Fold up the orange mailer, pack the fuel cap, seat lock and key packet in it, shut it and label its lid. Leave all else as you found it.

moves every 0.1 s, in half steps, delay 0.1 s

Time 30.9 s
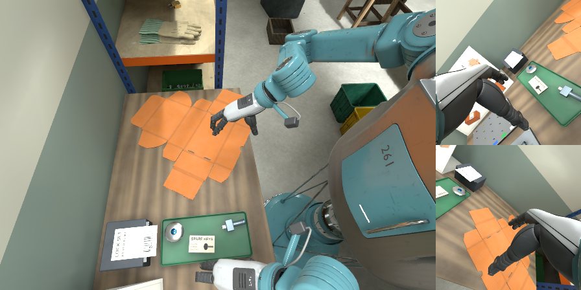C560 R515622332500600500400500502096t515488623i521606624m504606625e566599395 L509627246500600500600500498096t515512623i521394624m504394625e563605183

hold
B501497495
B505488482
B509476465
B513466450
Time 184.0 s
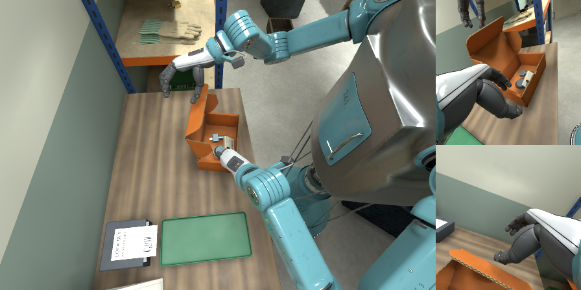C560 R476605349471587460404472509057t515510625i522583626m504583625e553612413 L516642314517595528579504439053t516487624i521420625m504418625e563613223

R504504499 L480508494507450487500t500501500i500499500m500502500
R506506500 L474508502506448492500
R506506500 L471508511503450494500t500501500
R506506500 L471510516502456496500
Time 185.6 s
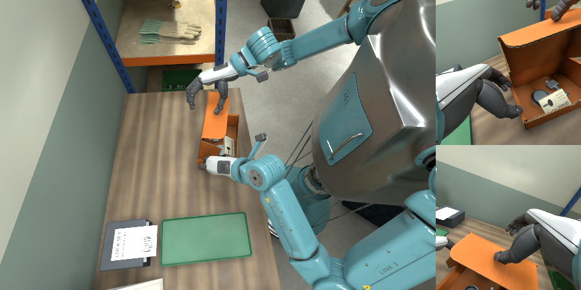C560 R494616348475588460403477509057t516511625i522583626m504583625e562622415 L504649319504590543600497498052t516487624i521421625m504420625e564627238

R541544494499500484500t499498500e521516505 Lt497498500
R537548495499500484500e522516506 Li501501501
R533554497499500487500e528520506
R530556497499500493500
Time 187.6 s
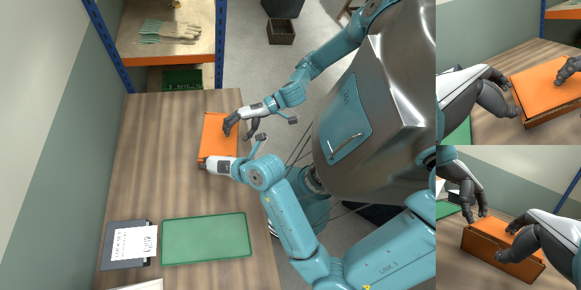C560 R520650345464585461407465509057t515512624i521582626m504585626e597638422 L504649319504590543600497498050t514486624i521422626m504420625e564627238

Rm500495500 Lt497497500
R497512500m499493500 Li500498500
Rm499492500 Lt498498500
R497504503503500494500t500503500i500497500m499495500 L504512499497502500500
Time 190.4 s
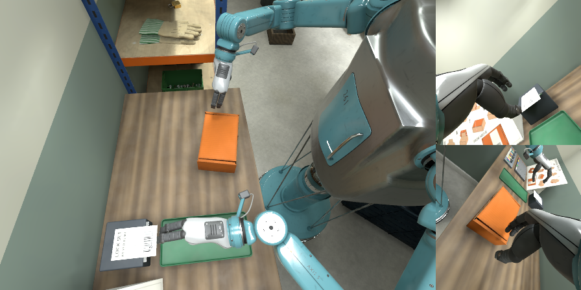C560 R503636377489598516477514404051t515514624i521579625m504580625e561598442 L477633264432573492573568508051t515486624i521420626m504420625e578614216

Rt500506500i500495500m500495500 L496512498500500506500t500495500i500506500m500506500
Rt500510500i500490500m500490500 L487536498498500516500i500510500m500510500
Rt501505500i500497500m500499500 L480554497498500524500i500506500m500505500
Rt500501500i500499500m500499500 L479560498498502527500t500496500i500506500m500505500
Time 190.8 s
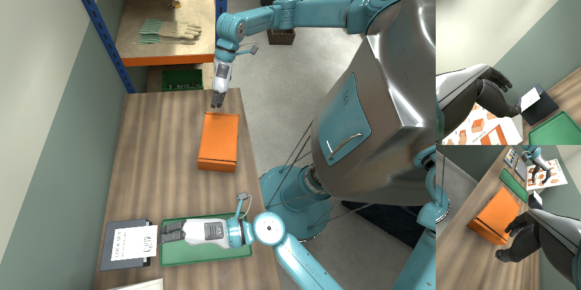C560 R503636377489598516477514404042t515518624i521575625m504575625e561598442 L476636264429570491569572508043t515483624i521425626m504425625e579617217

Rt500503500i500497500m500496500 L477558499497500525500t500496500
Rt500506499m500496500 L476556498497500525500m500503500e500540547
Rt500501500i500499500m500499500 L475544499497500520500t500496500
Rt500501500i500499500m500500501 L475528499498502513500i500502499m500502499
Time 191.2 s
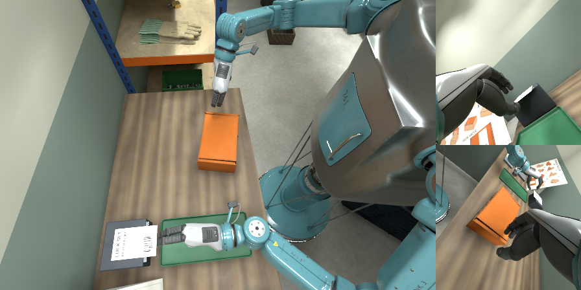C560 R503636377489598516477514404034t515523624i521571625m504571625e561598442 L470647263417555490554584506033t515478624i521431626m504430625e582627227

Rt500507499i500495499m500497500 L473514498t500499500i500500499m500501500
Rt500501500i500498500m500498500 L469506496t500499500i500499500m500499500
Rt500504499i500497499m500498499 L468502498m500499500
Rt500497501i500502501 L469502496
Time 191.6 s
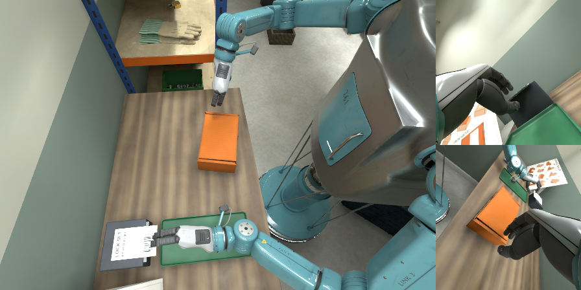C560 R503636377489598516477514404027t515527624i521568625m504570625e561598442 L464651263414550490550587505030t515476624i521431625m504431625e578629232

L476502498
Rm500500501
Rt500499500
hold
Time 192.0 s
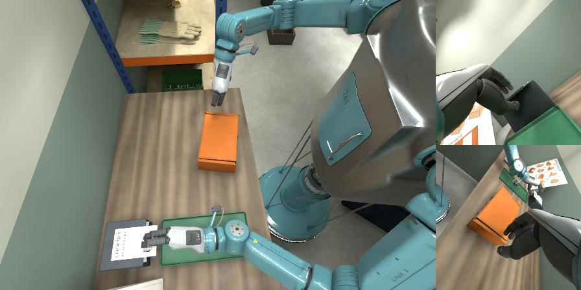C560 R503636377489598516477514404030t515524625i521570626m504569625e561598442 L460652262414550490550587505031t515476624i521430626m504430625e574629234

hold
L499500499t500498500i500503500m500502500
Lt500496500i500506500m500504500
Lt500496500m500504500
Lt500496500i500506500m500504500
Lt500496500i500506500m500504500
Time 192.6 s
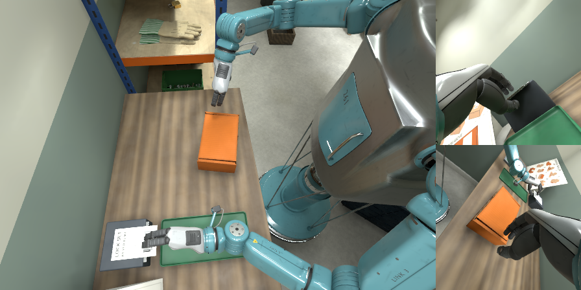C560 R503636377489598516477514404030t515524624i521570626m504569626e561598442 L460652262414550490550587505024t516473624i521435626m504434625e574629234

Li500506500m500504500
Lt499496500i500506500m500504500
Lt499496500i500506500m500504500
Lt500496500i500506499m500504500
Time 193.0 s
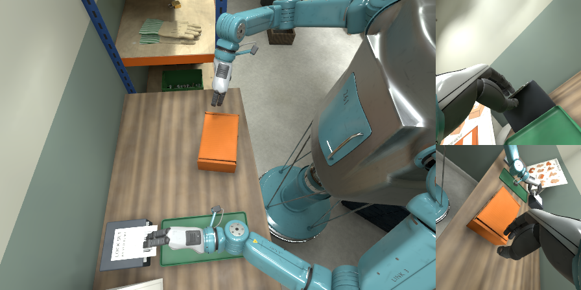C560 R503636377489598516477514404030t515524624i521570626m504569626e561598442 L460652262414550490550587505016t516469624i521441626m504438625e574629234

Lt500496500i500501499m500505500
Lt500496500m500505500
Lt500496500m500505500
Lt500496500m499500500
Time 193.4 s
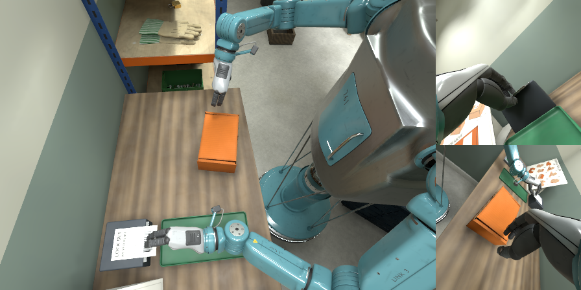C560 R503636377489598516477514404030t515524624i521570626m504569626e561598442 L459652262414550490550587505007t515465624i521444626m504443625e574629234

Lt500496500m500499500
Lt500496500i500499500
Lt500499500i499500500m500502500
L500500500t500496498i500504499m500504499
Lt501492497i500507498m500506498
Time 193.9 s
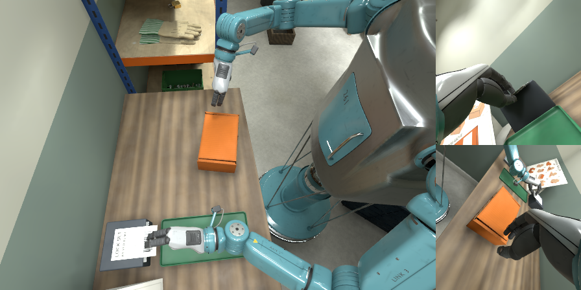C560 R503636377489598516477514404030t515524624i521570626m504569626e561598442 L460652262414550490550587505003t515460625i521442625m504442626e574629234

L500500500t501489496i500508497
L500492500m501506497
L503482500t501492497
L508472500i499506498
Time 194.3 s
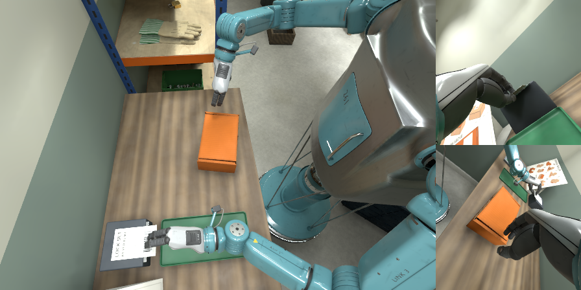C560 R503636377489598516477514404030t515524624i521570626m504569626e561598442 L460651262414550490550587505000t515458623i521445625m504444626e574629233

L516464502
L520458503
L521458502
L524452502
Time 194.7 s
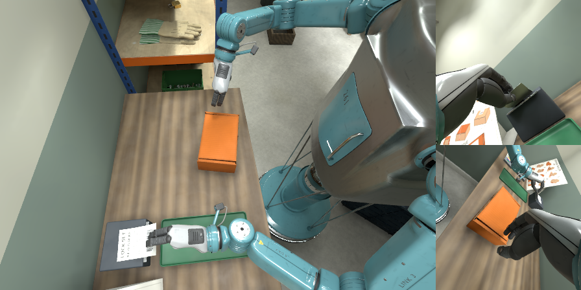C560 R503636377489598516477514404030t515524624i521570626m504569626e561598442 L462645262414550490550587505000t516457623i521446624m505446624e577628230

L528444504
L534436504e512474466
L539436510e511474468
L549452531500502500500e512486480
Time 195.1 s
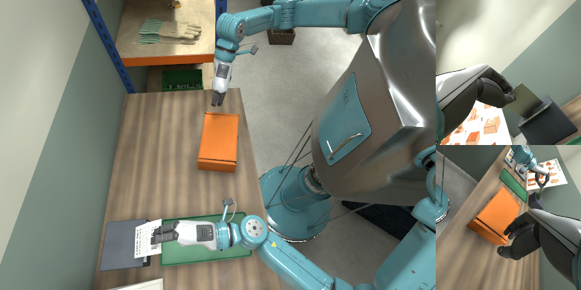C560 R503636377489598516477514404030t515524624i521570626m504569626e561598442 L467634263414550490550586505000t516457623i521446624m505446624e580624224

L557472554500504500500
L565486571500506500500
L567494580500506500500
L569498584500506500500e518532533
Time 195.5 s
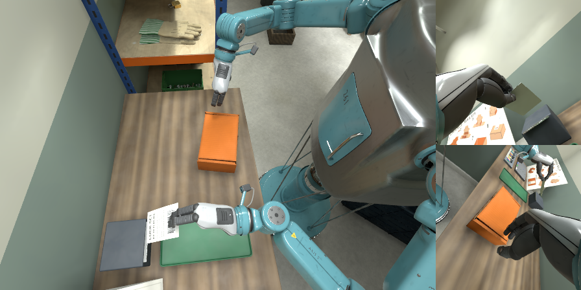C560 R503636377490598516477514404030t515524624i521570626m504569626e561598442 L480625273414550493550586504000t516457623i521446624m505446624e583624223

L569498584501508501500e517532536
L569498584501508501500e519534540
L569498584500508500500e520538547
L567496585500508500500e520538553
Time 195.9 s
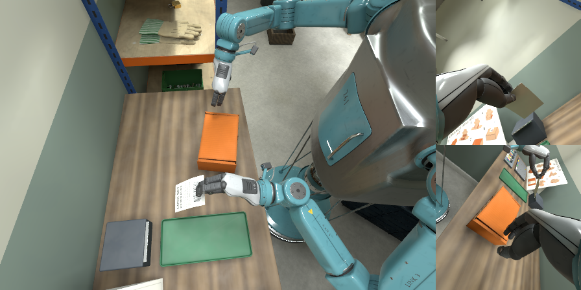C560 R503636377489598516477514404030t515524624i521570626m504569626e561598442 L494625291414550497550587502000t516457623i521446624m505446624e587631231

L561498585500506500500e520536559
R500500500 L550502588500506500500e512534568
L537504594500508500500
L521508601500508500500
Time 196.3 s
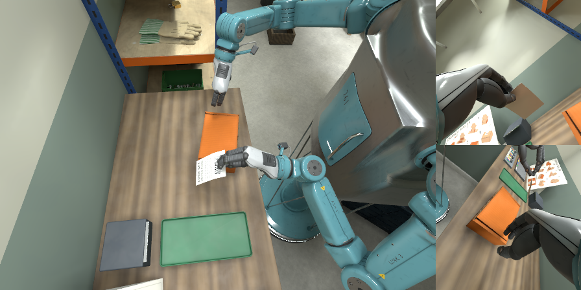C560 R503636377489598516477514404030t515524624i521570626m504569626e561598442 L507624310413550501550587499000t516457623i521446624m505446624e591639243

L509510605500506500500
L500512608500506500500m500502500e482516591
L497512607500506500500e478510587
L497512607500506500500e481504587
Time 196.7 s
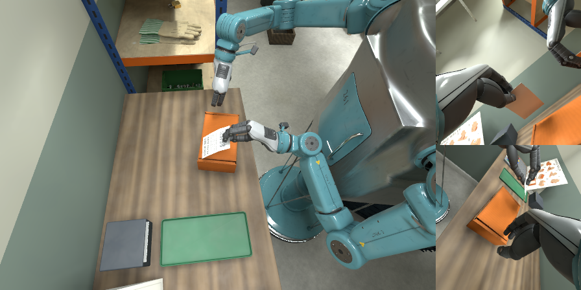C560 R503636377489598516477514404030t515524624i521570626m504569626e561598442 L509626332414550504550587497000t516457623i521446624m505446625e589644262

L499512600500506500500e484500582
L500506564
L499502523
hold
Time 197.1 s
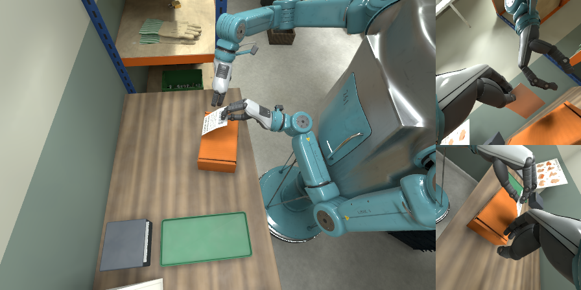C560 R503637377490598516477514404030t515524624i521570626m504569626e561598442 L509628351413550507549587495000t516457623i521446624m505446625e585644279

Li500506498m500503498
hold
L500508497500502500500
L500524497
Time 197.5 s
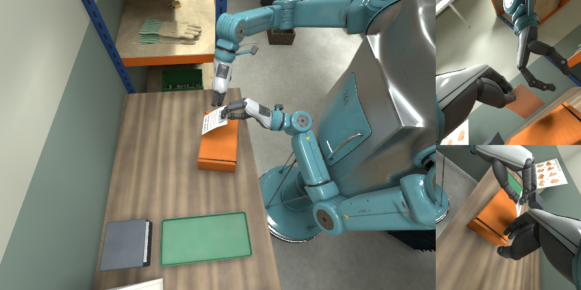C560 R503636377489598516477514404030t515524624i521570626m504569626e561598442 L509628351414550507550587495000t516458623i521446624m505446625e585644279

R495504486500496497500 L504534496
R486510459500490494500 L513534496
R476512437499486493500 L518532496
R475514430499486493500 L518532496
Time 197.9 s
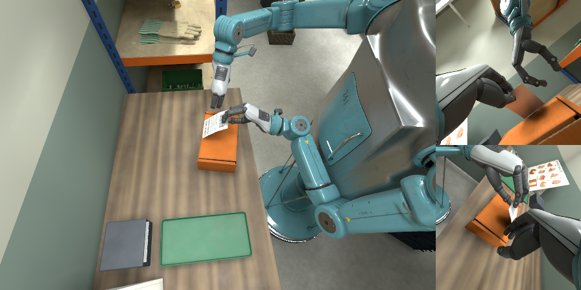C560 R502637374491598516481514403030t515524624i521570626m504569626e559599438 L510634351414550508549587495000t516458623i521446624m505446625e587645276

R479516437499488493500 L517532498
R486520453499492496500 L517534498
R491524464 L516534499
R495526472 L513536499
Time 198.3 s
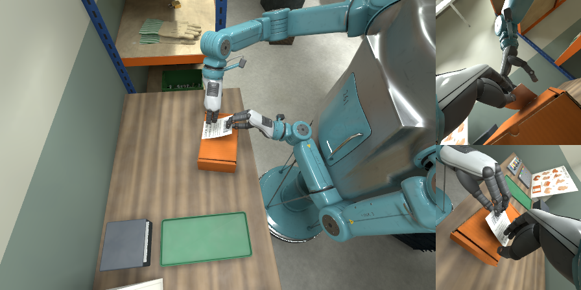C560 R498641361495599515490514401030t515524624i521570626m504569626e551600426 L514641350414550508549587495000t516458623i521446624m505446625e589645275

R496524479 L508528500
R499522490 L504514499
R500522497
R500522500 L500500500
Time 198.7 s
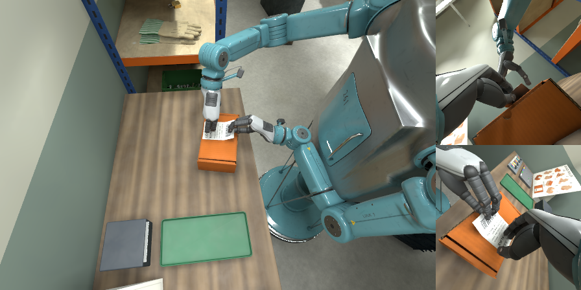C560 R497646356495599514490514401030t515524624i521570626m504569626e550602422 L515646350414550508549587495000t516458623i521446624m505446625e591645274

R501520501
R501520504
Ri501504501
Ri501505501
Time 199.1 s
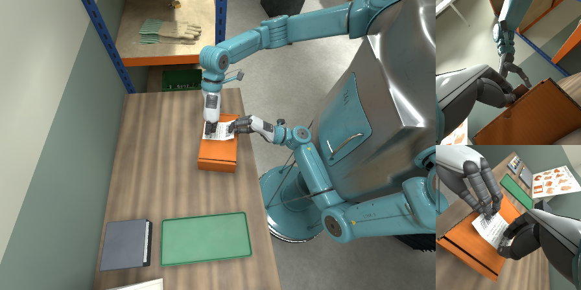C560 R497647355494599513490512401028t515524624i521566624m504569626e551603422 L516646350414550508549587495000t516458623i521447624m505446625e591645274

Ri501506501
Lt500494498i500504498m500502499
Ri501507502 L500498500t500498500i500501500m500501500
Ri501507502m500500499 Lt500501500i500499500m500499500
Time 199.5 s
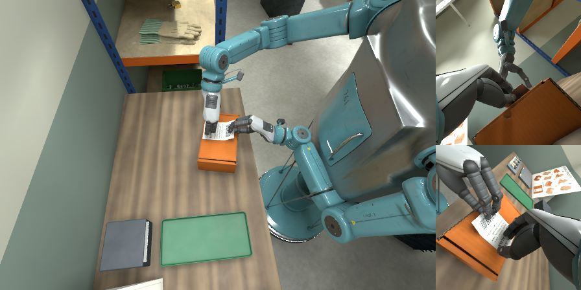C560 R497647355494599513490512401029t515524624i521566624m504569626e551603422 L516646350414550508549587495000t516458623i521446624m505446625e591645274

Ri501508502 L500498500t500501500i500498500m500498500
L500498500t500502500i500498500m500498500
Ri501509502 Lt500502500i500497500m500497500
Ri500509503 Lt500506499i500494500m500494500
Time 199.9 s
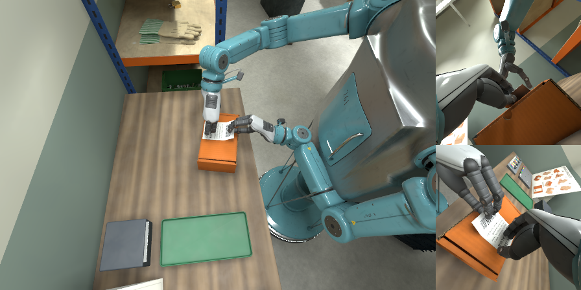C560 R497647356494599513490512401029t515524624i521567624m504569625e551603422 L516646350414550508549587495001t516461624i521445625m505444625e591645274

Ri500510503 Lt500508499m500494500
Rm500500501 Lt499508500i500496501
Ri501511502 Lt499508501i500498501
L507500499500504497500t499508502
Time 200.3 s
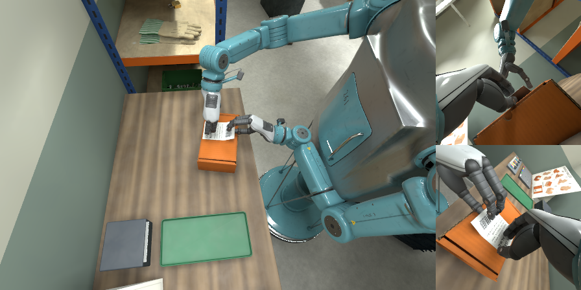C560 R497647356494599513490512401029t515524624i521567625m504569625e551603422 L515646350413549508549587495011t516465623i521439625m505439625e590645274

Ri501512502 L517496498500508497500t499509501i500499500
L528496492499512499500t498509501
Ri500513502 L537496487500518500500t499508501
L532492473500524497500
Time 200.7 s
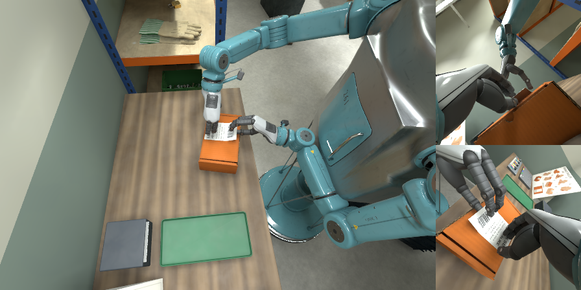C560 R498647355494599512491512401030t515524624i522568625m504569626e551603422 L518645349414550513549587492017t515469624i521438625m505438625e591645271

L515486452497526491500t499505501e490484405
R500510506i499510501 L502480438495526489500t498503501
R506492506i498507501 L492476433495524489500t496500500
R518484505i498501500 L486476430495520489500t495497499
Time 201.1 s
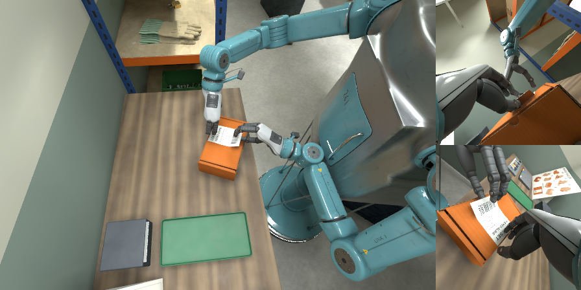C560 R498646356495599512491512401035t515524624i522579627m504569626e551603422 L521642340421555527552583482023t517475625i521438625m505438625e590642253

R535482499i499495500 L479476426495518486500t498495499
R541494497i500491499e512498522 L469478421493512484500t501495499e460436406
R534512495i500491499 L457480417491506481500
R520524498 L447482412489502480500
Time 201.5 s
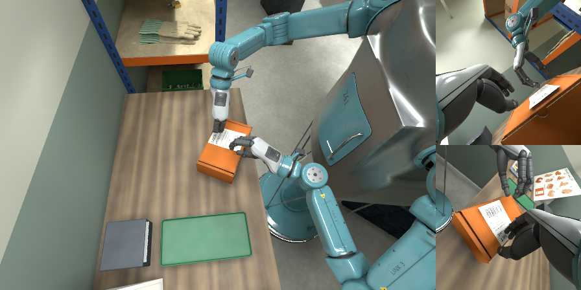C560 R505644356494599514490514401032t515524624i521574626m504569626e552603426 L516637324431564533558577472018t514470624i521438625m505438625e584632233

R510528499 L447482412489500477500
R503524500 L449482411489498477500
L447484412489498477500
R504510507i501502500 L457488431491500481500
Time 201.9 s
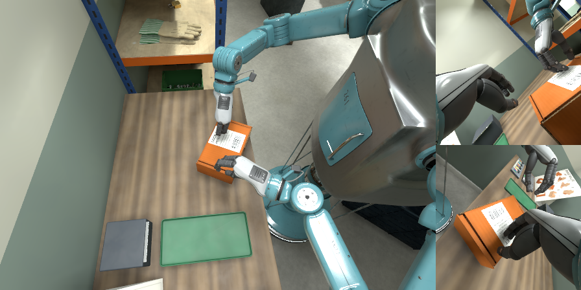C560 R506647354493599513490512401029t515524624i520567625m504569626e554604427 L506634305442577528569564466017t515469624i521438625m505438625e577614216

R510490507i501503501 L478494465
R523480503i502503501
R535478497 L501500501
R540494495i500499500
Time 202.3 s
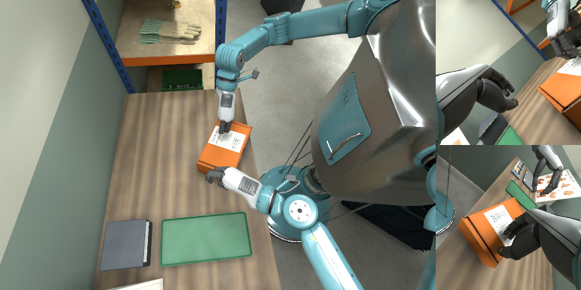C560 R510645355494599514490514401030t515524624i522570626m504569626e554604428 L502633298447581525573558464017t515469624i521438625m505438625e575603210

R534514495
R523526498
R510528499
R503522500i500501500
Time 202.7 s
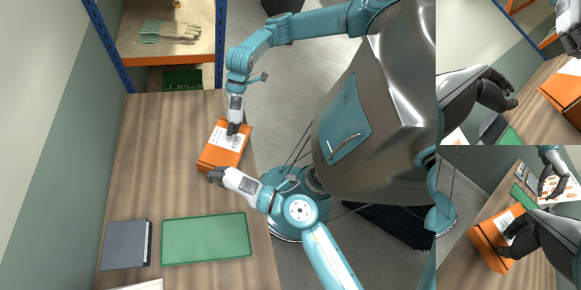C560 R515647354494599514490513401029t515524624i521568625m504569626e557605430 L502633298447581525573559464017t515469624i521438625m505438625e575603210

hold
R503506509i500504501
R500472511i500504501m500501500
R501448524501504501500
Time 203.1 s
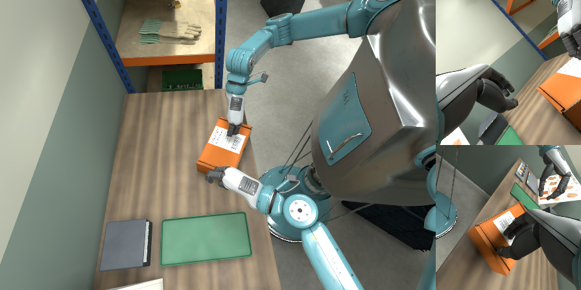C560 R516648355494599514490513401030t515524624i521568625m504569626e557606431 L502633298447581525573558464017t515469624i521438625m505438625e575604210

R504438545498510504500i501500500
R505438567497516506500i500499500
R508440581496520507500
R509442585494524508500
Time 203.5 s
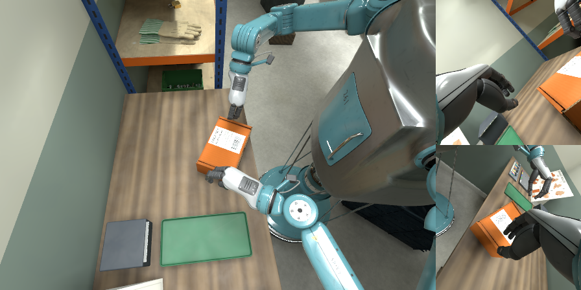C560 R517635365492599513481511402030t515524624i521570626m504570625e560601438 L502633298447581526573559464017t515469624i521438625m505438625e575604210

R509442585494524508500
R505456567497518506500
R502478534
hold
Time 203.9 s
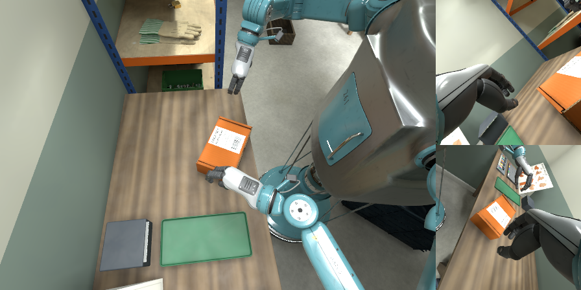C560 R518624381489599511467507406030t515524624i521569626m504570625e571595452 L502633298447581525573559464017t515469624i521438625m505438625e575603210

hold
hold
R488524464502496493500 Lt500503500i500496500m500496500
R475548430502492487500 Lt500509500i500491500m500490500
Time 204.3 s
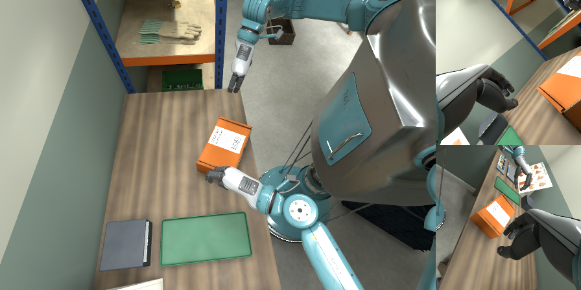C560 R518624381489599511467507406030t515524624i521569626m504570625e572594452 L502633298447581525573558464017t515469624i521438625m505438625e575604210

R467558413502490484500e431526427 Lt500514500i500485500m500485500
R468556414502492484500 Lt500517500i500483500m500482500e496494498
R472554419502492487500 Lt500514500i500486500m500486500
R475552424502494490500
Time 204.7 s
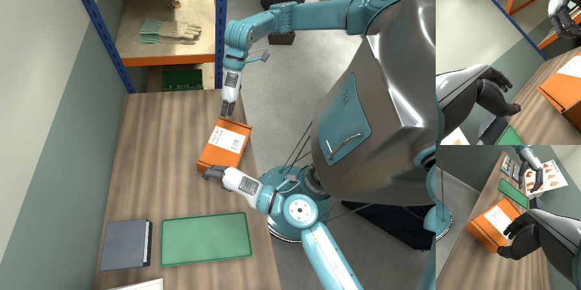C560 R512636363500599513474512404030t515524624i521569626m504570625e559599438 L502633298447581525573558465048t515484624i521421625m504421625e575603210

R478548436502496496500
R482542449
R491536470
R497530489
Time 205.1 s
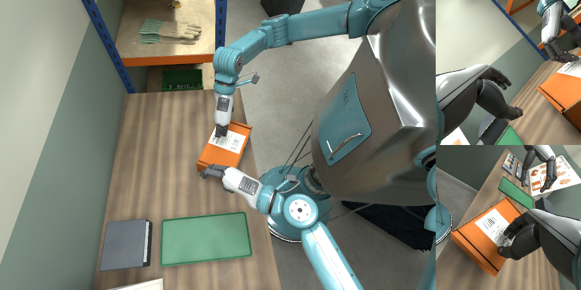C560 R508645351503599514477514404030t515524624i521569626m504570625e552604424 L502633298447581525573558465060t515490624i521416625m504416625e575603210

R500518500
R501508501
R510490499
R523474495i500502500
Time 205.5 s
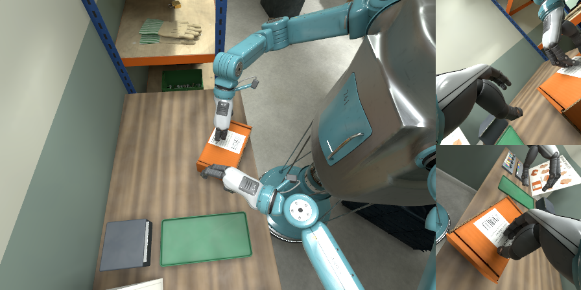C560 R508648349503599513477513404029t515524624i521568625m504569625e552605423 L502633298447581525573559464060t515490624i521416625m504416625e575603210

R540472487
R553488480
R551508479
R540518484 L500500500
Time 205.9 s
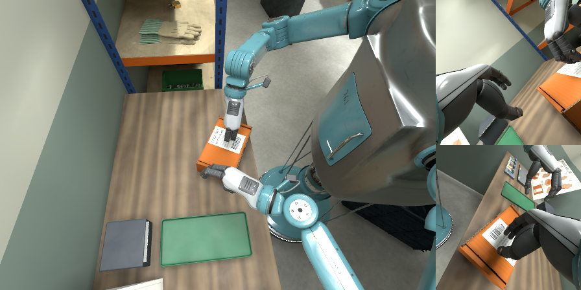C560 R515644347502599514477514404030t515524624i521569625m504569625e553605424 L502633298447581525573559464060t515490624i521416625m504416625e575603210

R523524492
R509524497
R501516499
R499502501
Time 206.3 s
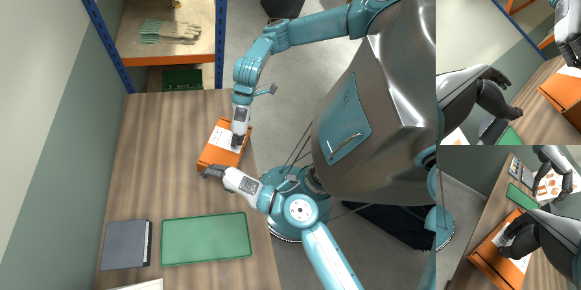C560 R521648345503599514477514404030t515524624i521569625m504569625e555608425 L502633298447581525573559464060t515490624i521416625m504416625e575603210

R500482506
R501460510
R504446524500502503500
R507446543500504506500
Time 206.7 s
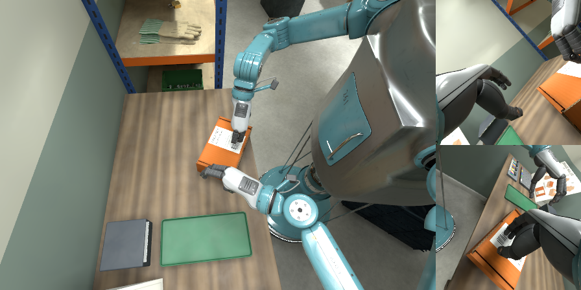C560 R521643346502599514477514404030t515524624i521569625m504569625e554607425 L502633298447581525573558465060t515490624i521416625m504416625e575603210

R510448562498508507500
R512452577498510510500
R512454582497510511500
R513454581498508510500
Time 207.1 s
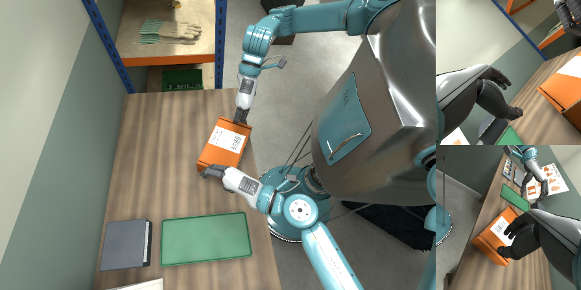C560 R522634358498599513471511405030t515524624i521569625m504569625e559602437 L502633298447581526573559464060t515490624i521416625m504416625e575603210

R513454581498508510500
R511458575500508511500
R507474548
hold
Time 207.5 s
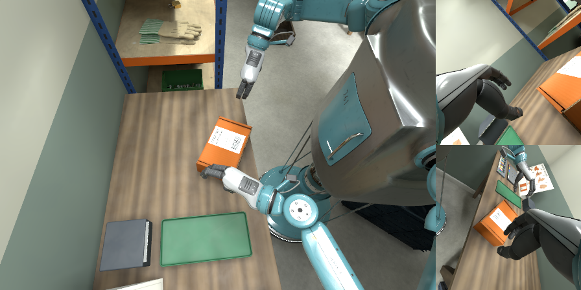C560 R525623376489599511464507407030t515524624i521569625m504569625e570596451 L502633298447581526573559464060t515490624i521416625m504416625e575603210

hold
hold
hold
hold
